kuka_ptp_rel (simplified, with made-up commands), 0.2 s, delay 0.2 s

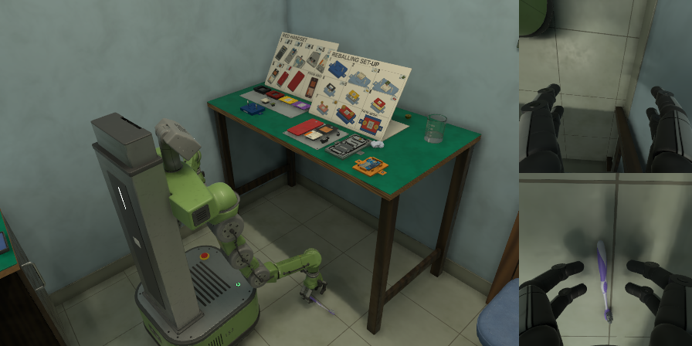R joints 12 11 1 69 149 96 142, 464 -288 30, -1 -4 -100, 100 -5 0, 57, tips 18 -36 137, 18 37 137, -18 37 137, -18 -36 136. L joints 41 -33 92 60 105 165 -26, 352 428 357, 0 0 -100, 1 100 0, 126, tips 18 74 147, 18 -74 147, -18 -74 147, -18 74 147. Torso joints 107. Base. Camera -503 -1120 1585, 54 65 -54, 73 -68 -8

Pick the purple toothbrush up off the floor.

R: PTP_REL {A1 -0.15, A2 1.95, A3 -0.31, A4 -2.04, A5 0.22, A6 -0.52, A7 0.39}
